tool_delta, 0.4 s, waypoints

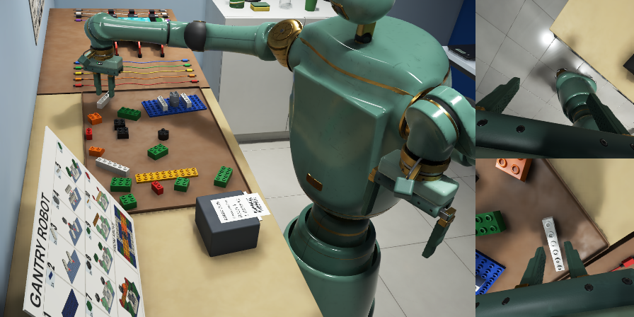R -359 704 1334, 0 100 -2, -98 0 20, 32. L 313 506 565, 0 100 0, -65 0 76, 110. Base. Camera 1563, 5 57 82, 100 -9 0

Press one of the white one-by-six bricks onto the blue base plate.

R499500511500500500500 L500500500 B500500500
